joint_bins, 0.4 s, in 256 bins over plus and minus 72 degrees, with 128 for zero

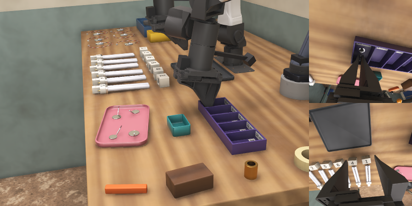R joints 23 2 104 76 89 19, 268 -195 117, -3 0 -100, -5 100 0, 75. L joints 51 17 108 49 99 50, 264 38 20, 19 0 -98, 0 100 0, 8. Camera 529 770 368, -16 -90 -40, -98 20 -5

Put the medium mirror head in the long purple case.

128 128 128 128 128 128 255 128 127 126 132 128 129 57
